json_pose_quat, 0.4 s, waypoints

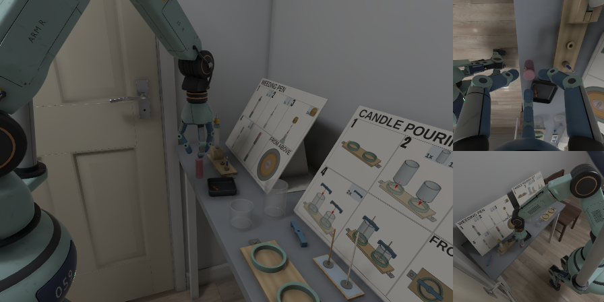R 314 340 911, 0 1 -100, 96 -27 0, 39, tips 0 -27 147, 24 14 147, -24 13 146. Base. Camera 336 -452 1230, 7 92 -38, 100 -7 1
{"arm": {"position": [0.314, 0.340, 0.911], "rotation": [0.003, -0.798, -0.602, -0.001], "gripper": 0.039, "thumb": [0.000, -0.027, 0.147], "index": [0.024, 0.014, 0.147], "middle": [-0.024, 0.013, 0.146]}, "base": [0.000, 0.000, 0.000]}

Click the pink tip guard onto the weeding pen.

{"arm": {"position": [0.316, 0.339, 0.867], "rotation": [0.003, -0.797, -0.604, 0.002], "gripper": 0.038}}
